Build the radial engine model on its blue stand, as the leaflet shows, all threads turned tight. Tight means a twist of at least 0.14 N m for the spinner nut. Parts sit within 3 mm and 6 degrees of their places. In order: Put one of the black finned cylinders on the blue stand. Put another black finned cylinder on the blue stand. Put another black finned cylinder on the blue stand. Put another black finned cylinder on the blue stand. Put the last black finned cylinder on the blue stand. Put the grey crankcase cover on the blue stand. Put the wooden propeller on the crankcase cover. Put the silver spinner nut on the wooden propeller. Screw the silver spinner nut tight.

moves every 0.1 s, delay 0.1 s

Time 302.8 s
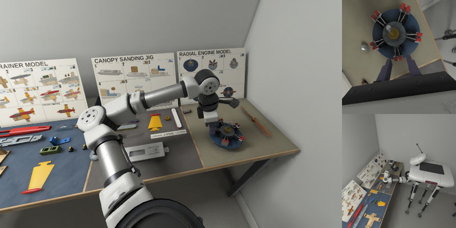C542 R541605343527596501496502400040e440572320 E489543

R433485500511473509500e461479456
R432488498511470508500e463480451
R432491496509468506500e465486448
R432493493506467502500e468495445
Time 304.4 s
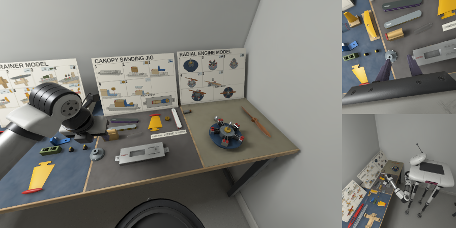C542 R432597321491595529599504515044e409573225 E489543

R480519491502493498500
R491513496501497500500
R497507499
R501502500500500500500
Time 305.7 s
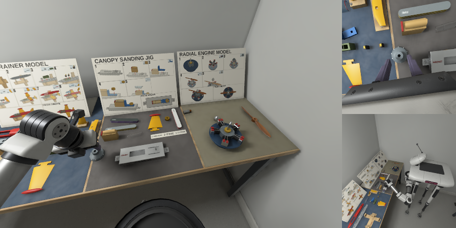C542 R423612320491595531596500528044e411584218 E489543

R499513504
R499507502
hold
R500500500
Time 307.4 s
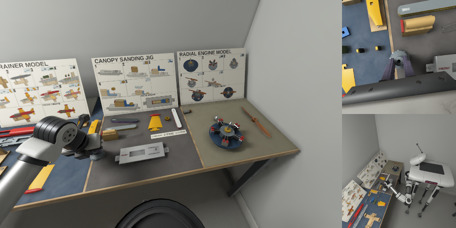C542 R423616322491595531596500528022e411586219 E489543

R517450506497505504500
R530450511497507505500
R541457515497509506500
R551469517497510506500
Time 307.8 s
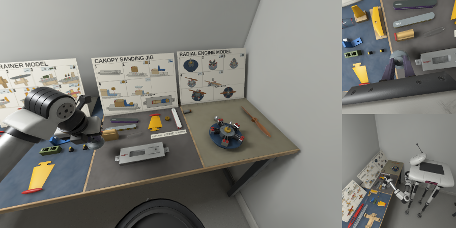C542 R430597325488595529598506520022e408572228 E489543

R557479518498511504500
R561487518499512502500
R563493517500513500500
R565495516501514499500
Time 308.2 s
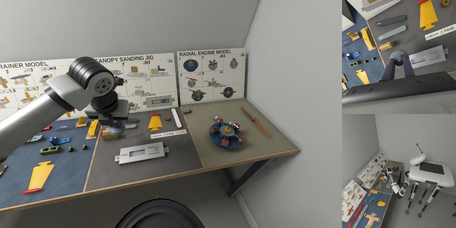C542 R453587332486595527599513504022e408557248 E489543

R565496515501514498500
R566496513501515497500
R566496512501515497500e517489552
R566495510500515497500
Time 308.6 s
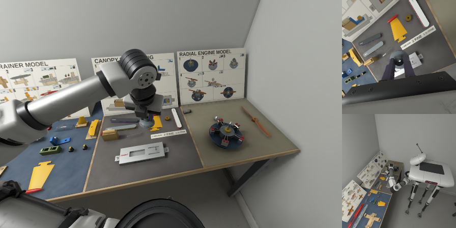C542 R480585338494595530598512484022e412549269 E489543

R566496509500515497500
R566496508500514497500
R566497506500514497500e533500554
R567498504500513496500e537510557
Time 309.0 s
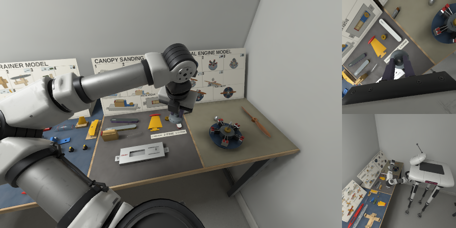C542 R508583342503595530593508463022e424543291 E489543

R567500503499512495500e540506550
R566500501499512496500e543498541
R565501499499511496500
R559505499499509497500e544505534
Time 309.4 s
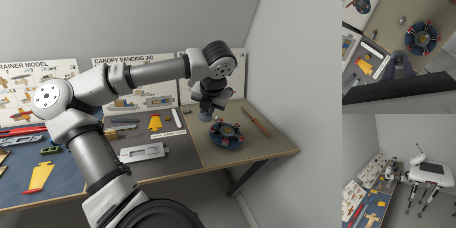C542 R536583343514595527585503447022e441545312 E489543

R551508499500507498500e541514532
R538511499500505499500e531513523
R525512499501503499500e520507513
R513509499
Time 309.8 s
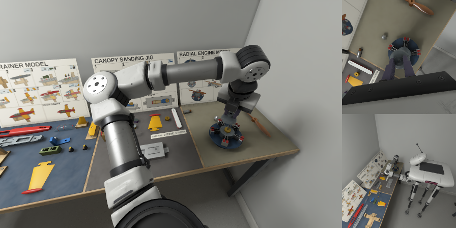C542 R558586342519595525578500438022e458548325 E489543

R504506499
hold
hold
hold
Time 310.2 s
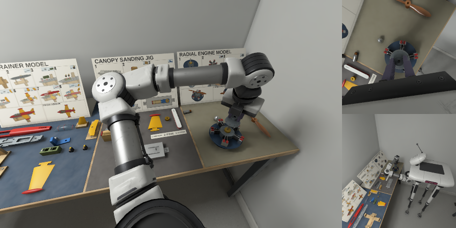C542 R561589342520595525578500437022e461549327 E489543

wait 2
R499501500
R498502500
R497504499500499500500
R497504498
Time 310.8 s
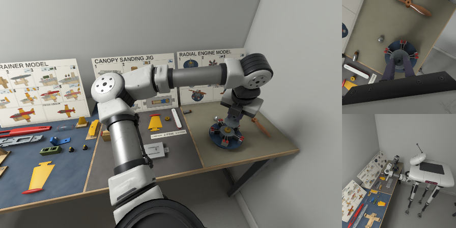C542 R561590342520595525578500437022e460549327 E489543

R498505499
R499505499
R500506500
R500506500
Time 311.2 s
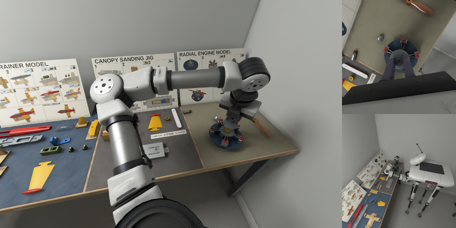C542 R560592341520595525578500438022e459550326 E489543

R500505500
R500505500
R500505500
R500506500
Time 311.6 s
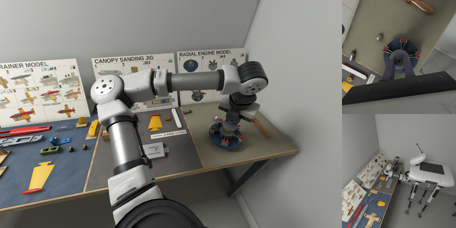C542 R560594341520595525578500438022e459551327 E489543

R500506500
R500506500
R500505500
R500505500
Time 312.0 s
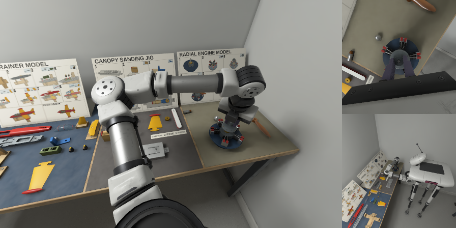C542 R560597341520595525578500438022e459552327 E489543

R500505500
R500505500
R499506500
R499506500
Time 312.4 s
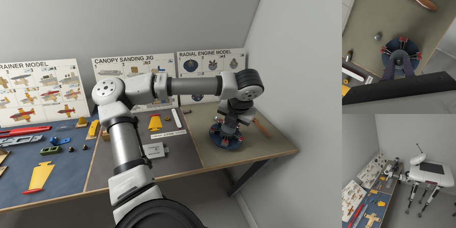C542 R560599341520595525578500438022e459553327 E489543

R500506500
R500505500
R500505500
R500505500
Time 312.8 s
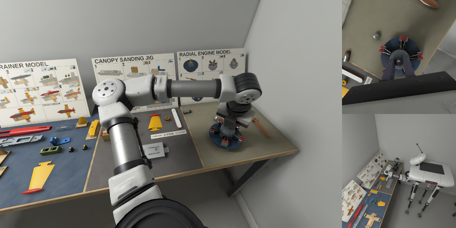C542 R560601341520595525578500438022e459554327 E489543

R500504500
hold
R500501499
hold
R500501500
R500501500500500500522
